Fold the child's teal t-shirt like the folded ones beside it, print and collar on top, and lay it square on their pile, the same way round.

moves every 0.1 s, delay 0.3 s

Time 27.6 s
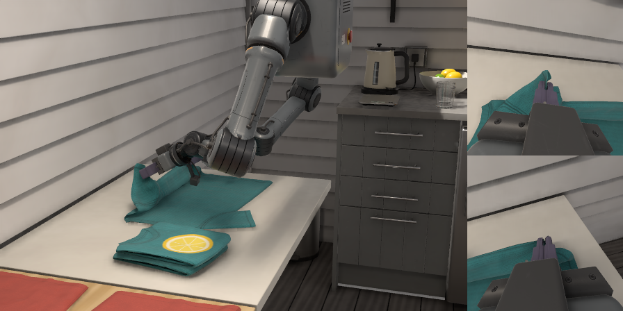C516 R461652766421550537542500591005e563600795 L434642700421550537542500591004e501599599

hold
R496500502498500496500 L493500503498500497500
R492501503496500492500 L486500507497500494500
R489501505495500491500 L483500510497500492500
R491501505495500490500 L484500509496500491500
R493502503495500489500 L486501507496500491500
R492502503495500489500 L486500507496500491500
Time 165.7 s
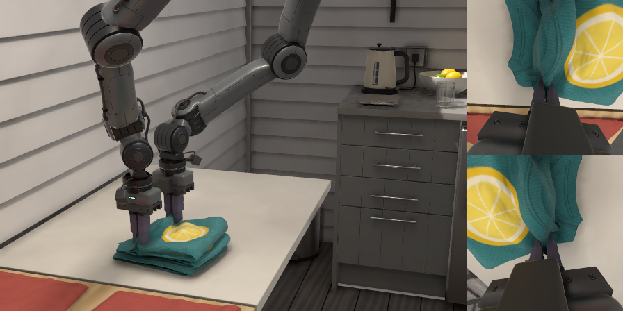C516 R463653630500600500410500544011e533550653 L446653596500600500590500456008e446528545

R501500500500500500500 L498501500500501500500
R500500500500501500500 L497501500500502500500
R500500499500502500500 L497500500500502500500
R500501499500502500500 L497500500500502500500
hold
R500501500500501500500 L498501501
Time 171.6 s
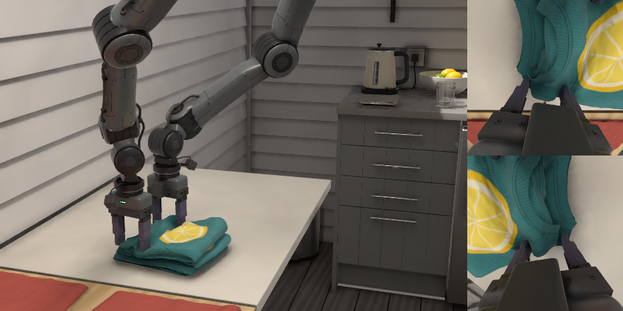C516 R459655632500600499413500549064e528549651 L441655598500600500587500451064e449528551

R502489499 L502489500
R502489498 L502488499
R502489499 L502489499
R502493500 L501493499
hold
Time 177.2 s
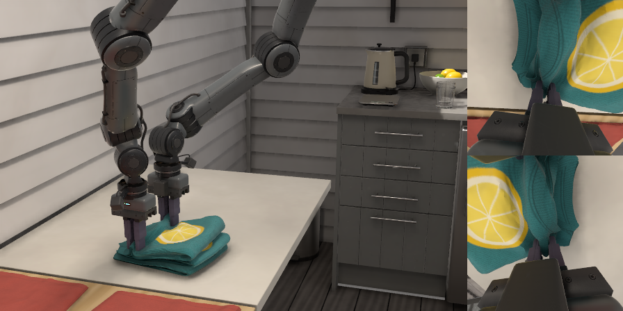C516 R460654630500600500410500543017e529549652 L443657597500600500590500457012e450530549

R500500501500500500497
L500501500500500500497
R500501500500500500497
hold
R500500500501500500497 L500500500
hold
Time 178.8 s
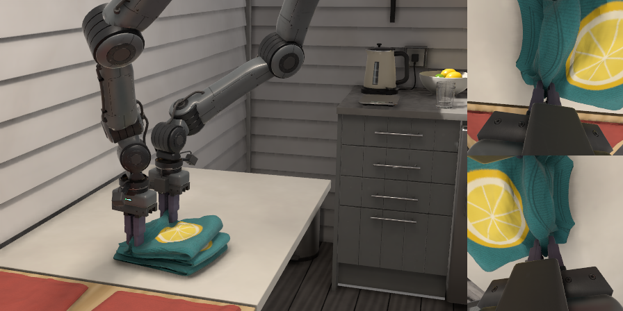C516 R460651631495600502410494543015e533550654 L443653597495600503590506458011e446528545

R499494502503500507500 L498494501504500507500e493495493
R498494502503500508500 L498494502504500507500
R498495502502500506500 L498495502502500505500
R499498500501500502497 L499498501501500503500
hold
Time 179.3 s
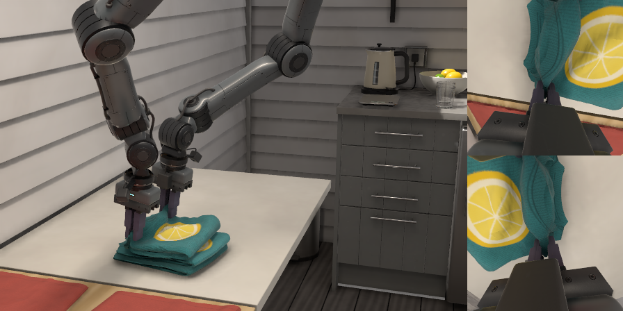C516 R459648631483598508411481542015e538549660 L442649598483598508589519458011e443526541

L500500499
hold
hold
hold
hold
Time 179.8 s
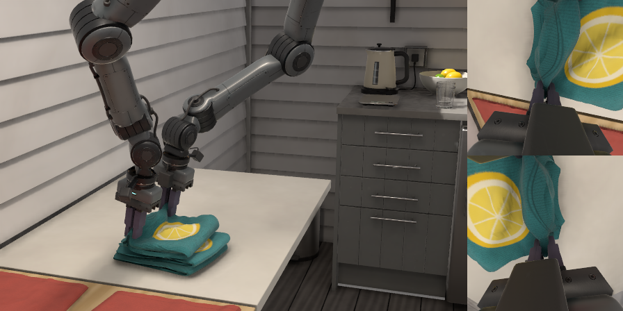C516 R458648631481598509412479542015e539549660 L441649598481598509589521459010e442525540

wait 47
R496500503503500506500 L497500503503500506500
R494500505506500512500 L494500505506500512500
R495501504506500514500 L495501504506500513500
R495501504505500512500 L495501503505500512500
R494500505505500510497 L495501504505500510500
R495501504504500508500 L496501504504500508500
R495502503503500507500 L497502503503500506500
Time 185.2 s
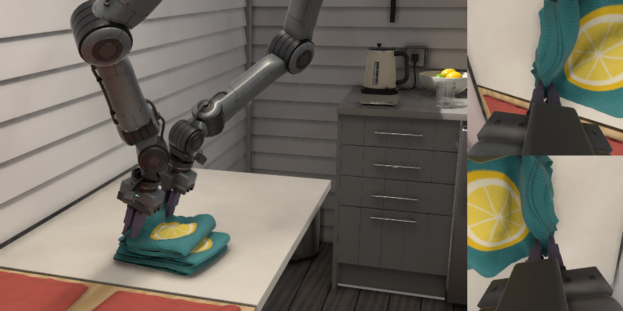C516 R456648633466593516416463540015e539548665 L439649599466593516584538461010e444527539

R495502503502500505500 L496502503502500505500
R496503503502500504497 L496503503502500504500e505506499
R496504503502500504500 L497504502502500504500e506507497
R498505502 L498504500
R498505502501500501500 L499504501
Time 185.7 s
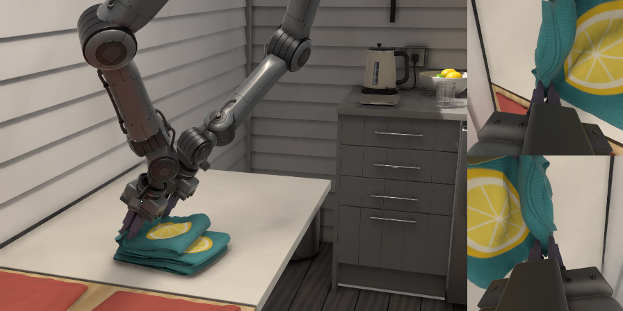C516 R453649635455587521422450537014e538547665 L437650601455587521578550463010e446529540

R499504501 L499504501
R501504499 L501504500
R502505499500500499500 L502504499
R502504499499500499500 L502505499499500499500
R502503499499500498500 L502504498499500498500
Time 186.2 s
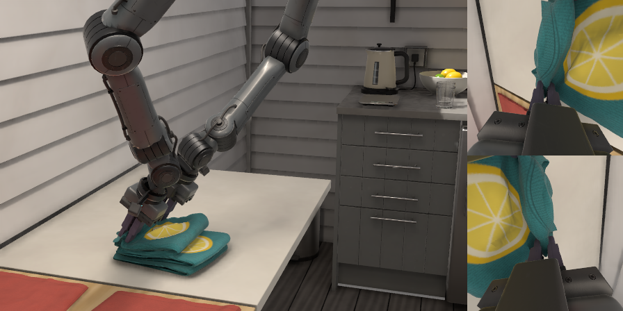C516 R452651636452585522423447536014e536548663 L436652602452585522577553464010e448531541

R504504500499500498500 L503503499499500498500
R503504498499500497500 L503503498499500497500
R504503499499500496500 L504503499498500496500
R504503498498500496500 L503503498498500496500
R505503499497500495500 L504503498498501495500
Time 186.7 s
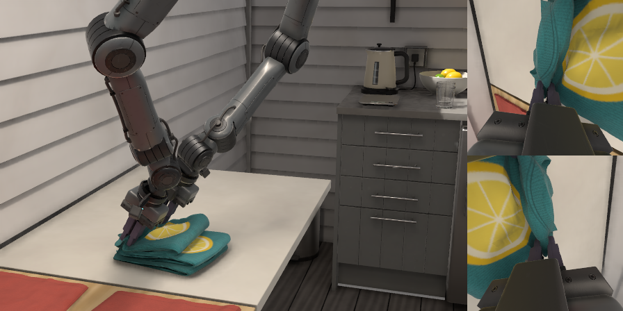C516 R454653635455587521422450537014e536548663 L438654601455587521579550464010e449532541

R505503498497500493500 L505502497497501494500
R503502498497500493500 L504502498496500493500
hold
R502501500 L502501499499500498500
R503501499500500499500 L502501499
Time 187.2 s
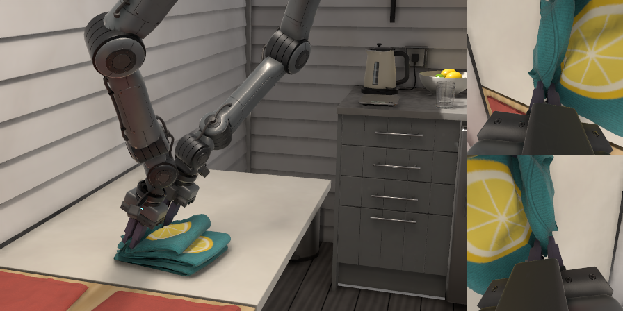C516 R455654634464592517417460539014e537548662 L439655600463591518583541461010e448532540

hold
R501501500
hold
hold
hold
hold
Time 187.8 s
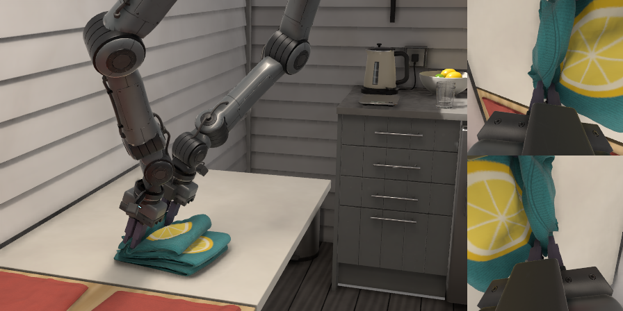C516 R456655634466593516416462539014e537549662 L440655600466593516584538461010e448532540

hold
R501500500500500500533 L501500500500500500534
R501499500 L501499500
R501498499500500499500 L501498499
R501497499 L501497499
R500497499 L500497499
R500496500 L500497500
R501493500 L501494500
R502490500 L502491500
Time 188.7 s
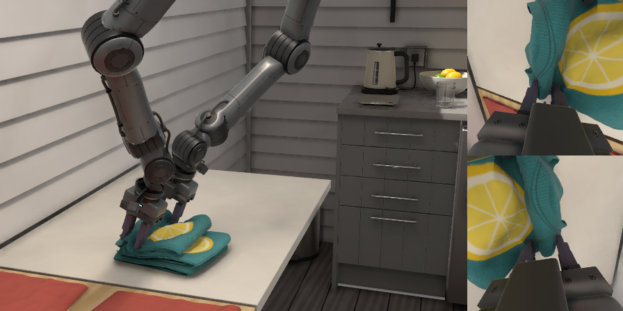C516 R456653634466593516416462539047e537548663 L440654600466593516584538461043e447531539

R502489499 L502489499
R502489498 L503489499
R504490498 L503489498
R505489497 L505489498
R506489497 L505489497e493494496
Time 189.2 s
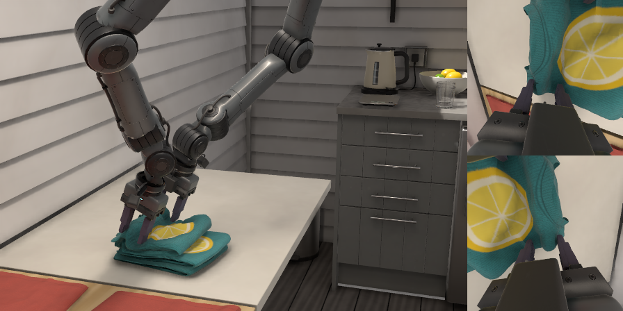C516 R457648634466593516416463539047e540548666 L441649600466593516584538461044e445529537

R506489497499500499500 L506489496499500499500
R507489497 L507488497
R509490496 L509489496
R512492495500500499500 L511492494500500499500
R513494493 L514494492
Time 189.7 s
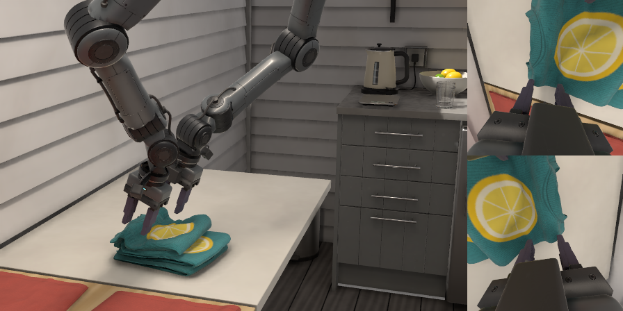C516 R460642632467593515416464540047e544547669 L444643598467593516584537461044e441526534

R515495493500500499500 L517494491499500499500
R518496492499500499500 L522495489
R521497491 L526497488500500499500e502502494
R521498491500500499500 L526498487e502502496
R513499494 L516499492
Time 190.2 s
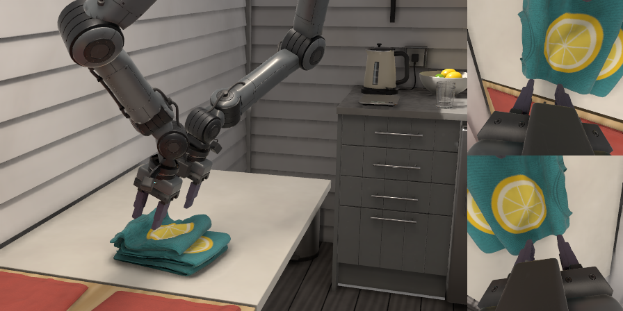C516 R468638629468594515415465540047e549547671 L453639594468594515585535460044e441526529

R504500498
hold
hold
hold
hold
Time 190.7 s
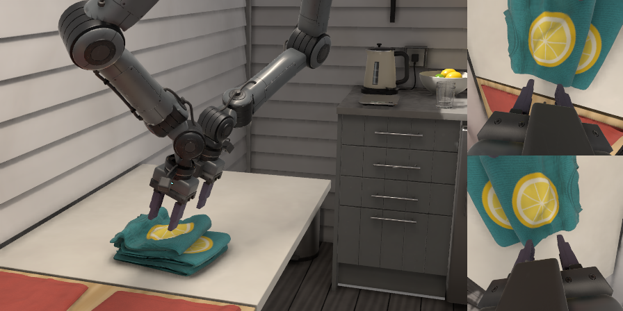C516 R474638626469594515415466540047e551546673 L460638590469594515585535460044e441527528

L500500501
hold
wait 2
R507500498502499504500 L507501497501499504500
R514501496503498508500 L515501495503498508500
R517503497504497509500 L520503493504497508500
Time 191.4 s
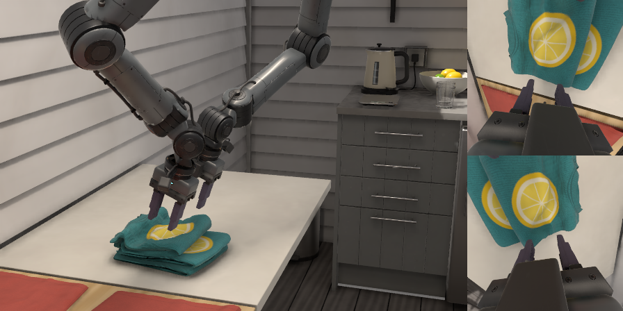C516 R474638626469594515415466540047e551546673 L460638590469594515585535460044e441527528

R514503497504497509500 L517503494504497508500
R510503497503498508500e486497503 L512504495503497509500
R510505498503498508500 L511505497503498508500
R508507500504498508500 L509507497503498508500
R507509499503498508500 L508510497503498508500
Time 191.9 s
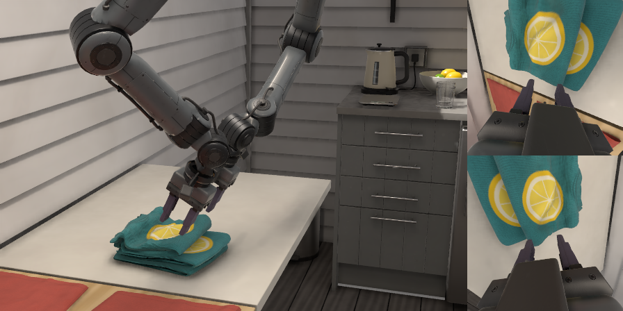C516 R481639624455587519420451534047e546543677 L468640587454587519580550467044e445530533

R506512499503498507500 L507511497503498507500
R505513499503498506500 L505511499503498506500
R502511499 L502511499
R501510500500500502500 L501510500500500502500
R498510502500500502500 L498509501
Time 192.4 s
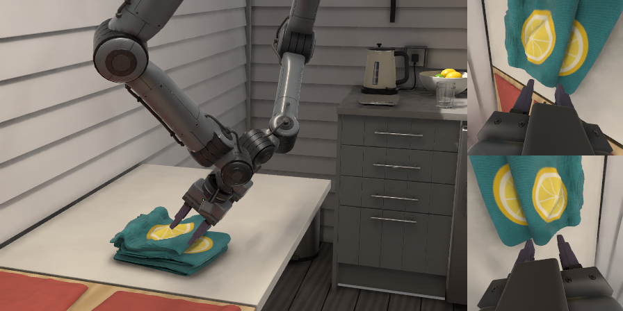C516 R485645624442579522426438527047e543546672 L472645586442578522574562473044e453535541

R497510501 L498509501501500501500
R496509502 L495508502
R495508503501500500500 L494507503
R496505502 L496504502
hold
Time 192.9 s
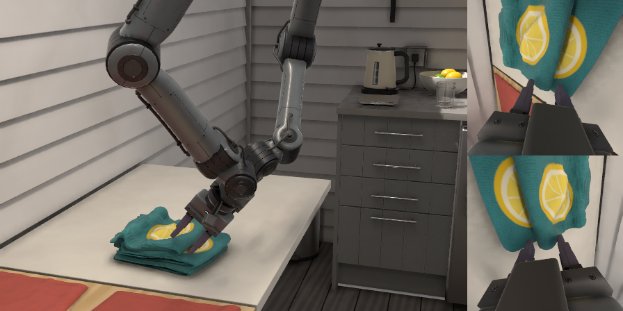C516 R484650624440577522428436527047e543547668 L471650587440576522572564474044e457537543

hold
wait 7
R498502501500500500485 L498502501500500500488
R497504502 L497504502
hold
hold
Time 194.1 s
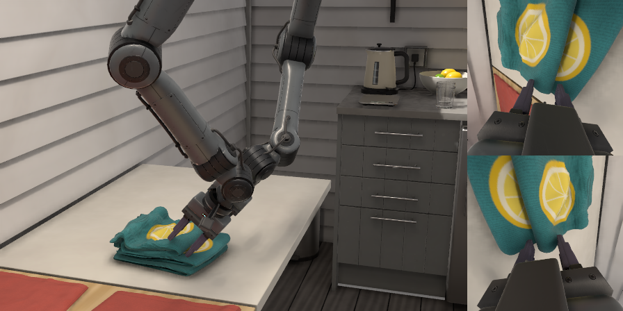C516 R483651625440577522428436526047e543548667 L470651587440577522572564474044e457538544

R500500499 L500500500
hold
hold
hold
R498502501500500500490 L498502500500500500490
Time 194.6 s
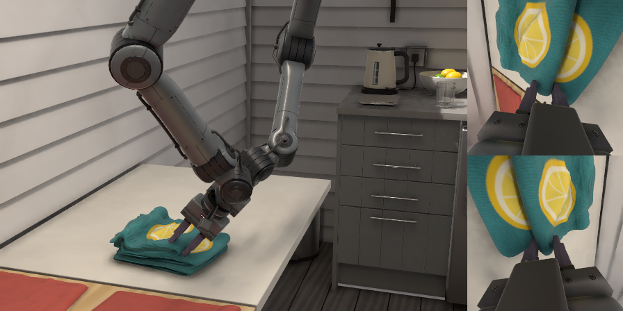C516 R482652625440577522428436526032e542548667 L469652588440577522572564474032e458538544

R497503502500500500490 L497503501500500500490
R497502501500500500490 L498502501500500500490
hold
R500500500500500500496
L500500500500500500497
hold
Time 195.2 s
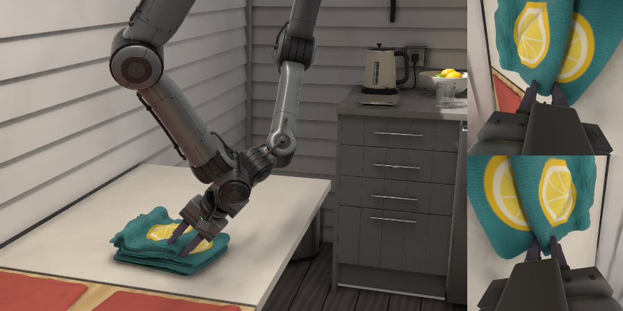C516 R481653626440577522428436526023e542548666 L468653588440577522572564474022e458538544

hold
hold
R498502501500500500491 L498502501500500500490
R497504502500500500491 L496504502500500500490
R498503501500500500495 L497503501500500500495
R499501500500500500495 L499501500500500500495
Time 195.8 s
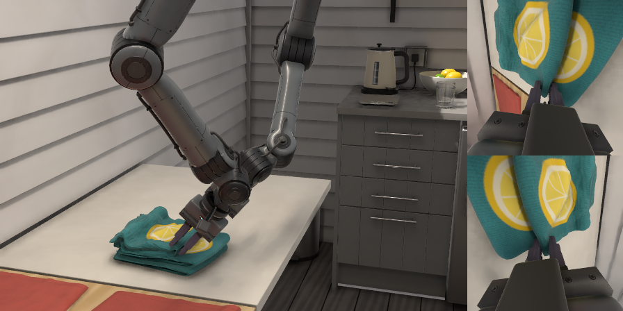C516 R481653626440577522428436526011e542548666 L468653588440577522572564474010e458538544

hold
hold
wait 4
R500497500500501501500 L500498500500500501500
R501495499500501502500 L500495499500500502500
R503495499501500502500 L501495499501501503500
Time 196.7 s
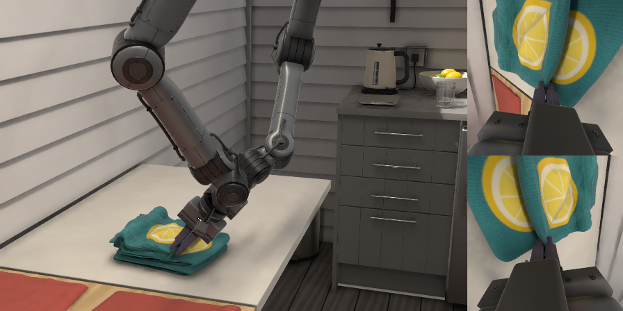C516 R480654626440577522428436526008e542548666 L467654588440577522572564474007e458538544

R503495498501501502500 L501496499
R503496497501501503500 L502496499501501502500
R503496496501501503500 L502496498501501502500e501502497
R505497496501501502500 L504497498501501502500e504506489
R506498496501501502500 L504498496501501502500e507509485
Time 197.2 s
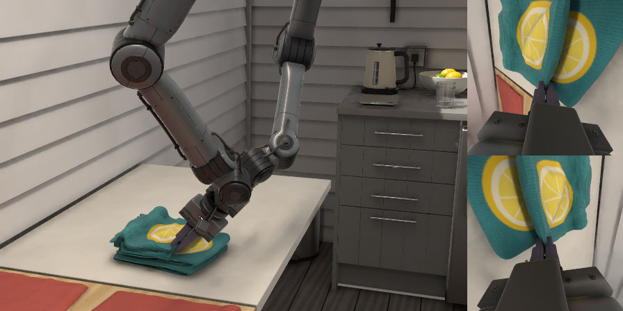C516 R481652625437574524431433526008e542549665 L468652588437574524569567474007e458538545

R507498496501501502500 L504499496501502503500e510511484
R508498495501502502500 L504498495501502503500e513512484
R509498494501502503500 L505498494501502503500e514511486
R509498493 L505498494e514510489
R506499496500501501500 L504499497501501502500e509506494
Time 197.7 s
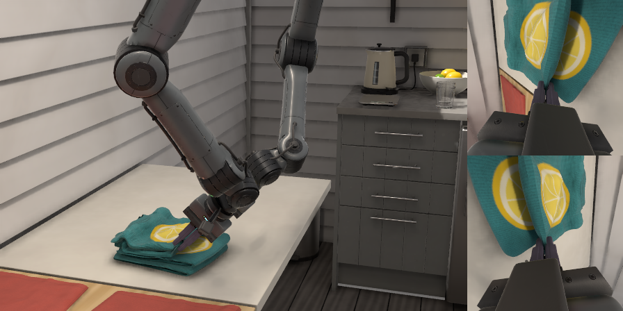C516 R485650623435571527434430527008e543550661 L470650586435571527566570473007e462543537

R501500499500501501500 L501499500
R499500501
hold
hold
hold
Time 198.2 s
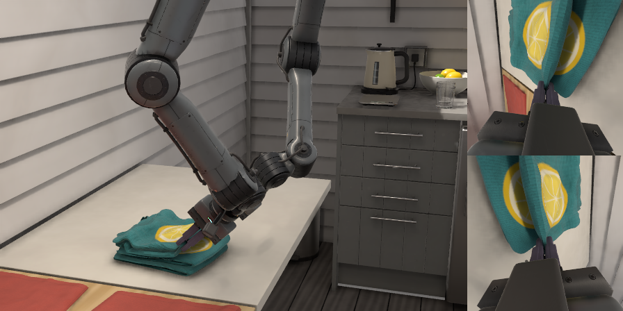C516 R487650621434569528436428528008e544551658 L471650585434569528564572473007e466545534

R502500498 L502500499
R504500497501501501500 L504500497500501501500e506503497
R506501496 L505501496e509505496
R506501495 L504501496501501501500e508504496
R505500497500501501500 L503500498e506503498
R504500497 L504500498e506503498
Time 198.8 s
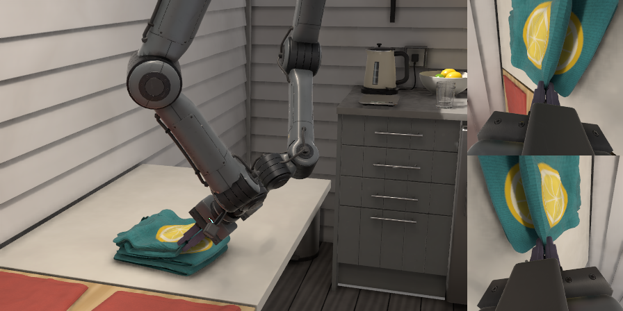C516 R489650620433569529437427528008e545552656 L473650583434569529563572472007e468546533

R505501496 L504501497500501501500e505503498
R505502497500501500500 L504502497e505503498
R505502497 L504502498e505502498
R505502497 L504502498e505502497
R505503497500501500500 L504503498500501500500e505502496
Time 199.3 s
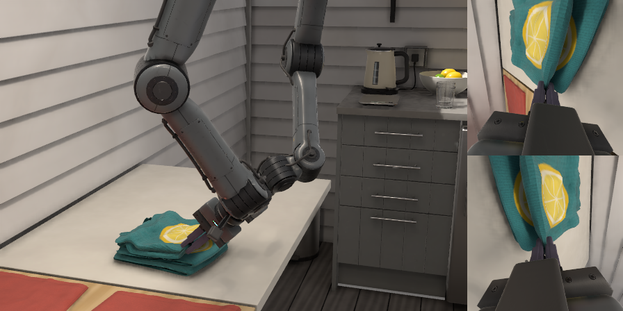C516 R491650618433568530438427528008e546553654 L475650582433568531562573472007e471548532

R505503497 L504504497e505503496
R503502498 Le504502497
hold
hold
hold
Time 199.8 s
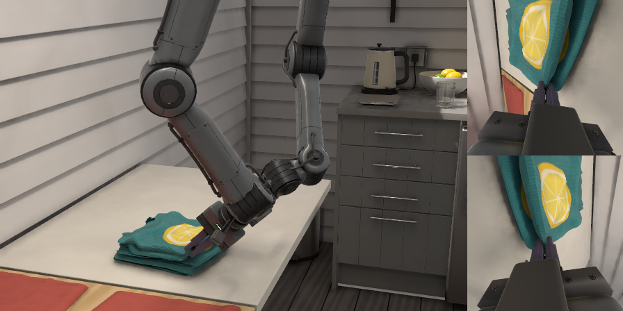C516 R494652617434568531438427529008e548553651 L477652581434568531562573471007e473549530

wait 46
R500500500500500500526 L500500500500500500527
hold
hold
R501500499 Le503501497
hold
L501500499
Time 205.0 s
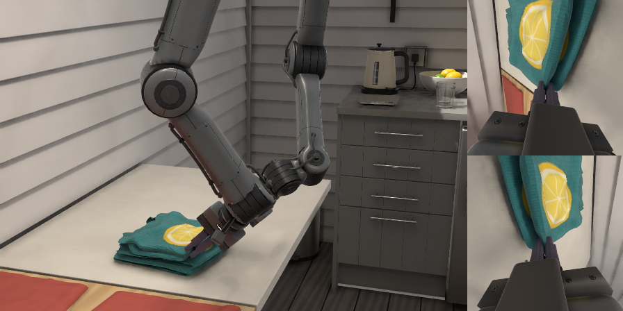C516 R494652617434568531438427529008e548553651 L477652581434568531562573471009e473549530

hold
hold
R501499500 L501499500
R501498500500500499500 L502499499499500499500e502501495
R502498499499500498500 L502498499e502501492
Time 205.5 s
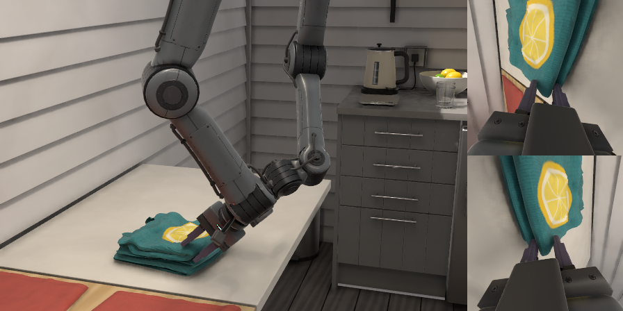C516 R494652617434568531438427529034e548553651 L477652581434568531562573471034e474549529

R504498498499500498500 L504498497499500498500e501501493
R507499497499500498500 L507498497499500498500e501501493
R509498496499500497500 L509498496499500497500e501501493
R509497497499500497500 L508497496499500497500e500500492
R506496497498500497500e497498507 L506496497499500497500e498500492
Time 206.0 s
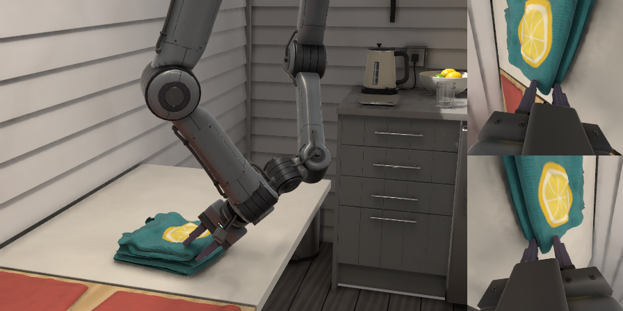C516 R496651616436571530436429530034e548553653 L479651580436571530564571470034e475550526

R504496498498500497500 L505496498499500497500e497499492
R502494499499500497500 L503494499498500497500e495498491
R503492499499500496500 L502492499498500496500e493497490
R502489498498500496500 L502489499498500496500e491496489
R501487500498500495500 L501488499498500496500e491496488
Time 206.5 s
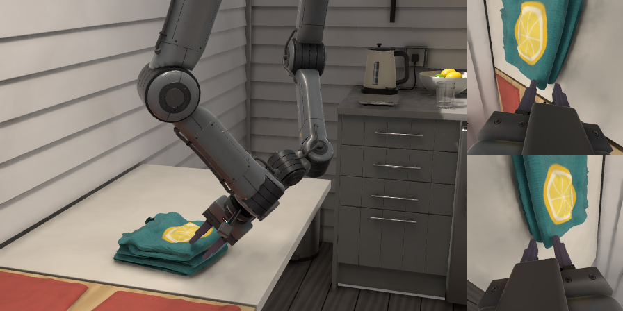C516 R499649615440575528432434532034e547552657 L482649578440575528568566468034e473549522

R500488501497500494500 L500488500498500495500
R498489501497500494500 L498489501497500494500
R493489503496500493500 L493489504496500492500
R488489505496500491500 L488488506496500491500
R482490507495500489500 L483489509496500490500
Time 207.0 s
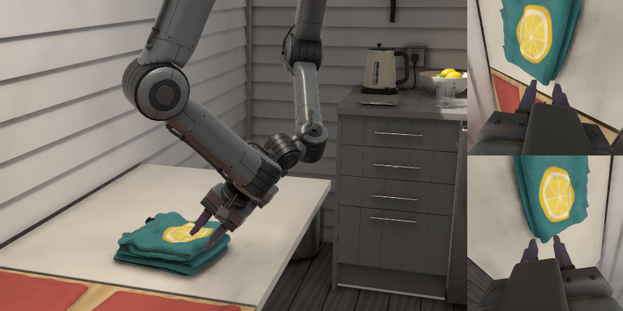C516 R499642614448582524426443535034e547549666 L483642578448582524574558465034e468547515

R479491508494500489500 L480492510495500488500
R478494510494500489500 L478495511495500488500
R477498510495500488500 L477497511495501488500
R475500511495500488500 L475500511494501488500
R473501513494500488500 L472501511494500488500
